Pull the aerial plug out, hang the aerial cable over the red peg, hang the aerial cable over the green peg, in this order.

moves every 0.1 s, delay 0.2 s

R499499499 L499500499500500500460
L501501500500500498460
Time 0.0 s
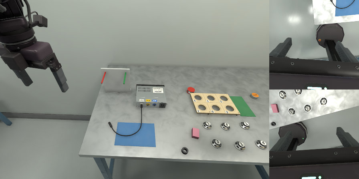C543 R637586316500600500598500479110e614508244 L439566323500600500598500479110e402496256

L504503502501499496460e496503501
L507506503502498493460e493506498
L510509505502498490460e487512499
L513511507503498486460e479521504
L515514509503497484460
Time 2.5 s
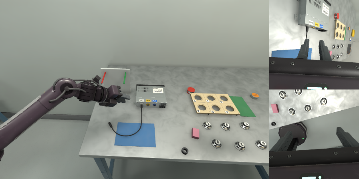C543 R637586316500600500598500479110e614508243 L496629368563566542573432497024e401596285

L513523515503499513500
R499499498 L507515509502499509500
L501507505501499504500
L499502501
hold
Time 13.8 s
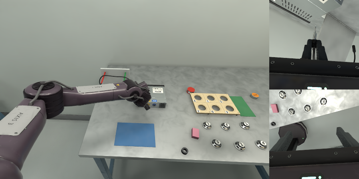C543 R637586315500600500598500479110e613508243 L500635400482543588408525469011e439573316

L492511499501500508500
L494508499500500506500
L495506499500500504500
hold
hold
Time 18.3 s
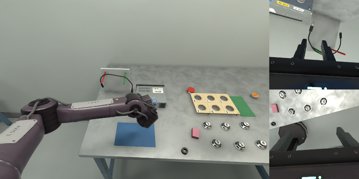C543 R637586315500600500598500479110e613508243 L501628375476539589405510470036e432586310

hold
hold
hold
hold
hold
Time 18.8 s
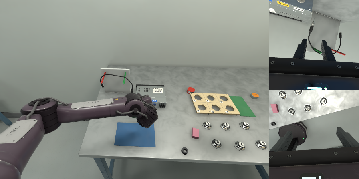C543 R637586315500600500598500479110e613508243 L501628375476539589405510470036e432586310

hold
hold
hold
hold
hold
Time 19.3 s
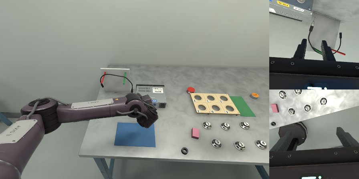C543 R637586315500600500598500479110e613508243 L501628375476539589405510470036e432586310

hold
hold
hold
hold
hold
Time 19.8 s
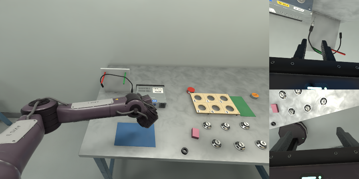C543 R637586315500600500598500479110e613508243 L501628375476539589405510470036e432586310

done
